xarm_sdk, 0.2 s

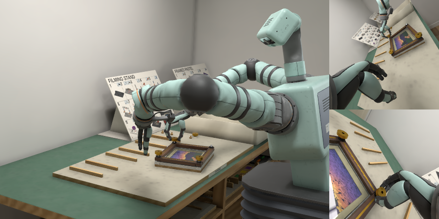R 552 -85 70, 0 0 -100, 90 43 0, 21, tips 14 24 104, 18 58 105, 3 57 105. L 456 292 132, 0 0 -100, -65 76 0, 42, tips 13 -12 105, 18 -66 105, 3 -67 105. Base. Camera -305 1499 560, 49 -85 -20, -86 -50 4
right.set_servo_cartesian([551.7, -84.9, 70.1, 179.7, 0.0, 115.2])
right.set_gripper_position(218)
right.move_thumb(13.6, 23.9, 104.2)
right.move_index(17.7, 57.8, 105.4)
right.move_middle(3.1, 56.5, 104.7)
left.set_servo_cartesian([456.2, 291.9, 132.1, 180.0, -0.3, -139.8])
left.set_gripper_position(438)
left.move_thumb(12.8, -12.3, 104.7)
left.move_index(17.9, -66.3, 105.2)
left.move_middle(3.4, -66.7, 105.1)
base.move(0.0, 0.0, 0.0)

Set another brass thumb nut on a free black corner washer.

right.set_servo_cartesian([550.8, -84.1, 69.5, 180.1, 0.4, 115.2])
right.set_gripper_position(214)
right.move_thumb(13.6, 22.9, 104.2)
left.set_servo_cartesian([455.8, 292.1, 132.2, 180.0, -0.2, -139.8])
left.set_gripper_position(443)
left.move_thumb(12.8, -12.1, 104.7)
left.move_index(17.9, -66.2, 105.2)
left.move_middle(3.5, -66.8, 105.1)
